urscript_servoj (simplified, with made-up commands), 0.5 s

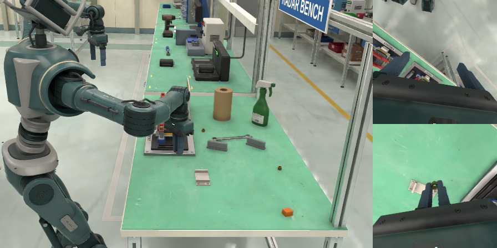R joints 83 75 -88 116 -95 86 -148, 391 -343 960, 1 -1 -100, -16 99 -1, 13. L joints -15 127 37 123 -51 84 -132, 328 256 1162, 0 0 -100, 0 100 0, 110. Torso joints 429. Base. Camera -308 -1458 1619, 50 77 -39, 84 -54 3
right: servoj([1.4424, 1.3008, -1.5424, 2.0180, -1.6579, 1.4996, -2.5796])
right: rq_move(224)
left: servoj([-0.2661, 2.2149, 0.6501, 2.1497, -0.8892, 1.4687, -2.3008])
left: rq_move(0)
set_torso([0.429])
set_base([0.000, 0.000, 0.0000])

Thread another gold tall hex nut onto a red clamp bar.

right: servoj([1.4541, 1.2263, -1.5166, 2.0948, -1.6418, 1.5432, -2.4969])
right: rq_move(255)
set_base([0.000, 0.000, -0.0001])
